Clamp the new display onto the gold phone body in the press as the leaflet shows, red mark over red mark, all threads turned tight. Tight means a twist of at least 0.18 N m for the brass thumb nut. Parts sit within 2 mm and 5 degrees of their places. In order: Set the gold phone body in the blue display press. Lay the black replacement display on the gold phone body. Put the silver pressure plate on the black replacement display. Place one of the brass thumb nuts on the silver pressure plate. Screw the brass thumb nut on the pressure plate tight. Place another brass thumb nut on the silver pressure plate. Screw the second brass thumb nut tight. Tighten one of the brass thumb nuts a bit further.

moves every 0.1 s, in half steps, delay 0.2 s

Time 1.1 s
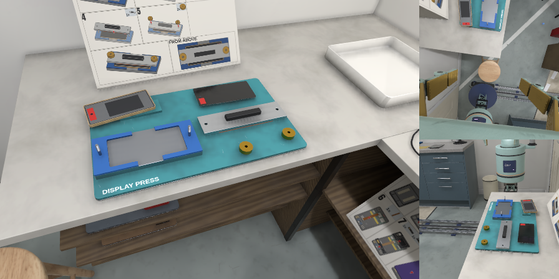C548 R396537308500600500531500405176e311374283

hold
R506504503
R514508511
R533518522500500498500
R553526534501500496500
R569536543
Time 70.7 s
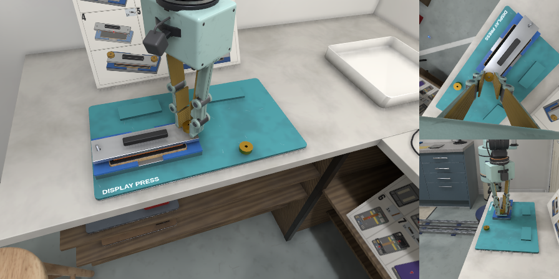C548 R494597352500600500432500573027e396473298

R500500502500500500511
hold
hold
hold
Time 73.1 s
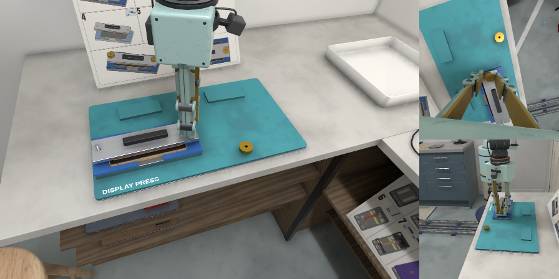C548 R494597352500600500506500400038e396473298

R500498500500418500500
R500500500500418500500
R500502500500418500500
R500500500500418500500
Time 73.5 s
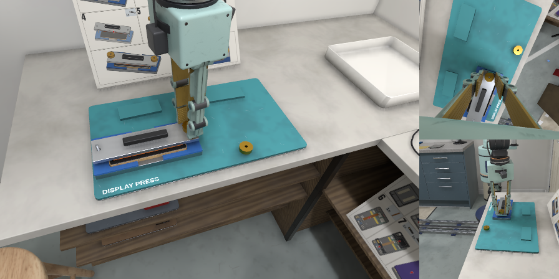C548 R494597352500600500561500421038e396473298

R500500500500416500500
R500500500500418500500
R500500500500418500500
R500500500500418500500
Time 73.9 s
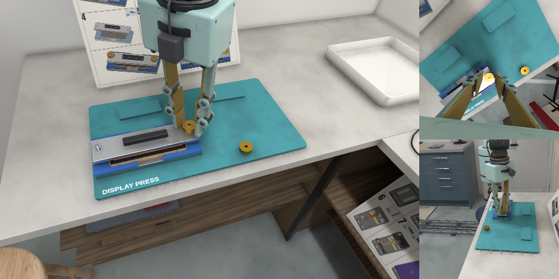C548 R494597352500600500595500470038e396473298

R500500500500418500500
R500500500500418500500
R500500500498416500500
R500500500500416500500
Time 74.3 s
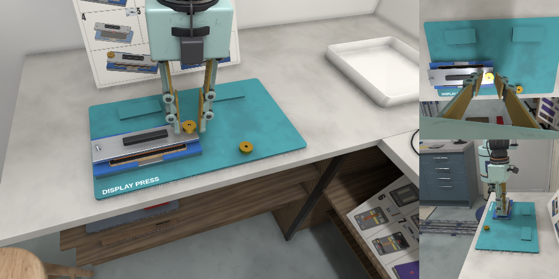C548 R494597352500600500596500529038e396473298

R500500500500418500500
R500500498500418500500
R500498500500418500500
R500500500500418500500
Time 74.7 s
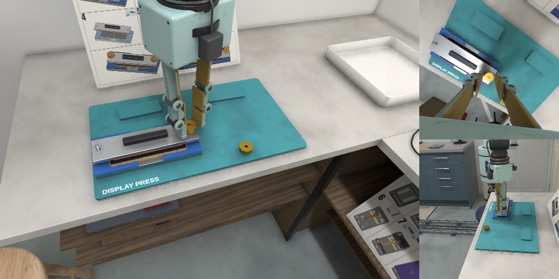C548 R494597352500600500562500579038e396473298

R500500500500418500500
R500500500500432500500
R500500500500464500500
hold
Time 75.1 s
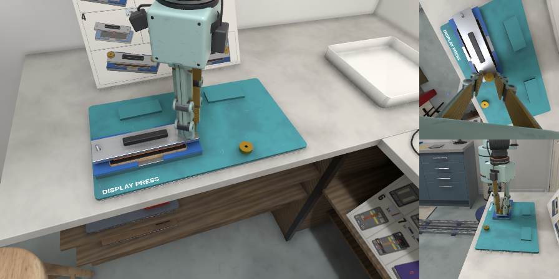C548 R494597352500600500510500600038e396473298

hold
R500500500500502500462
hold
hold
hold
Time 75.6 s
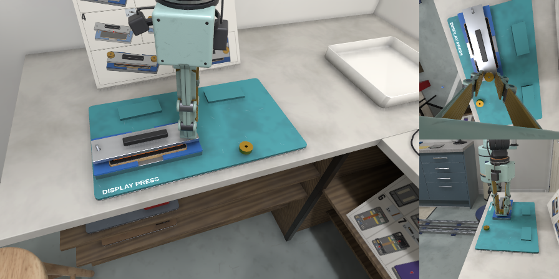C548 R494597352500600500506500600034e396473298

hold
hold
R500500500500514500500
R500500500500546500500
R500500500500572500500
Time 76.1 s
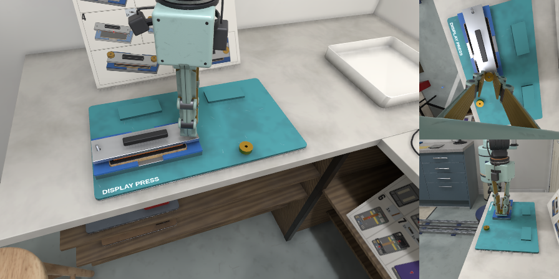C548 R494597352500600500506500600027e396473298

R500500500500582500500
R500500502500584500500
R500500502500584500500
R500500500500582500500
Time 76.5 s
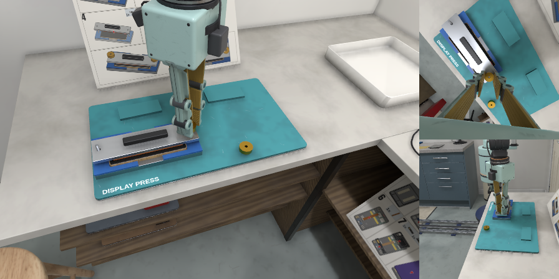C548 R494597352500600500554500584027e396473298

R500500500500582500500
R500500500500582500500
R500500502500584500500
R500500502500584500500
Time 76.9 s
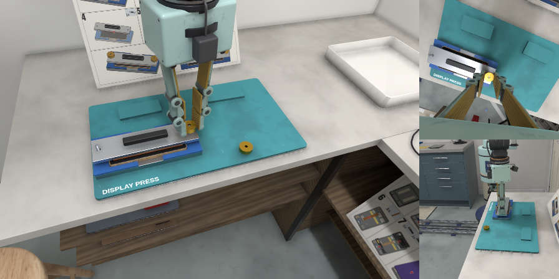C548 R494597352500600500592500538027e396473298

R500500500500582500500
R500500500500582500500
R500500500500582500500
R500500502500584500500
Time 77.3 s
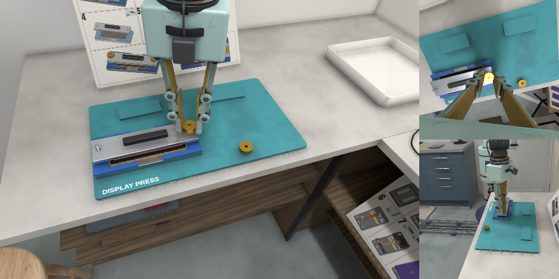C548 R494597352500600500598500479027e396473298

R500500502500582500500
R500500502500582500500
R500500500500582500500
R500500500500582500500
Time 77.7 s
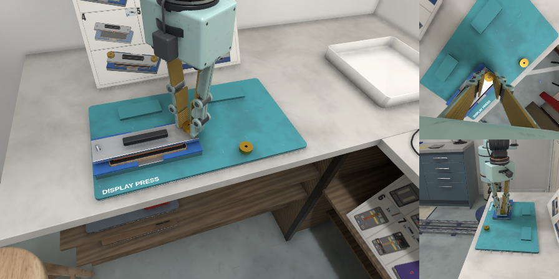C548 R494597352500600500568500427027e396473298

R500500500500582500500
R500500502500584500500
R500500502500584500500
R500500502500582500500
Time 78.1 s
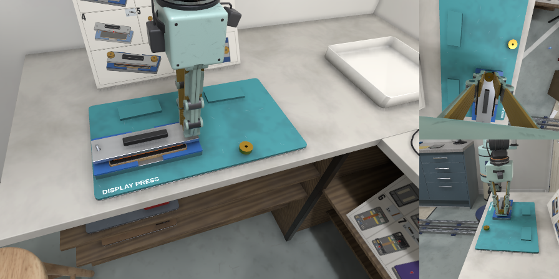C548 R494597352500600500507500400027e397473298

R500500500500582500500
R500500500500582500500
R500500500500582500500
R500500502498582500500
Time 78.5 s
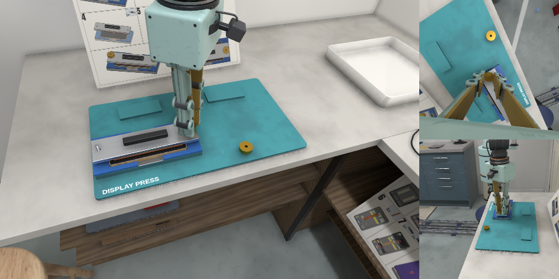C548 R494597352500600500456500410027e396473298

R500500502498584500500
R500500502500584500500
R500500500502582500500
R500500500500582500500
